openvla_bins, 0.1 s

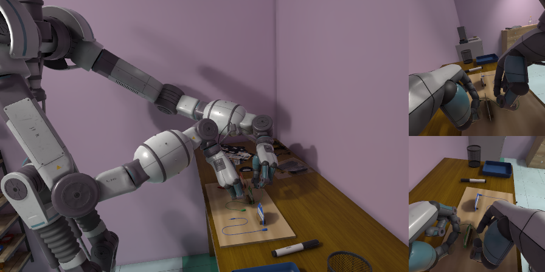R 131 197 1011, 48 68 55, 7 59 -80, 5, tips 24 40 133, 26 77 135, 9 54 92. L 191 187 1012, -24 97 0, -27 -7 96, 0, tips 25 -48 133, 28 -65 136, 9 -55 80. Base. Camera 535, -8 -96 -28

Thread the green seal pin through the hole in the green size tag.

128 128 128 128 128 128 10 128 128 128 128 128 128 128 128 128 128 128 128 128 128 128 0 128 128 128 128 128 128 128 128 128 128 128 128
